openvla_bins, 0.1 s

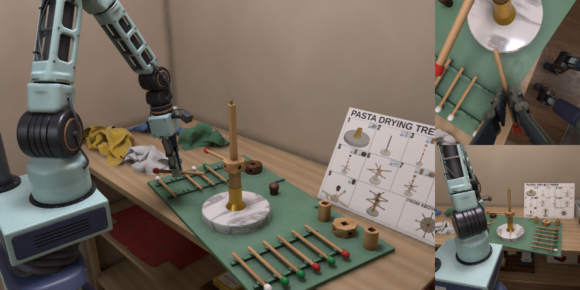R -122 73 1325, 19 91 36, -22 40 -89, 8. Base. Camera 700, -5 -92 -38

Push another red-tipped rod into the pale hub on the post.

133 126 106 127 103 118 1 128 128 128
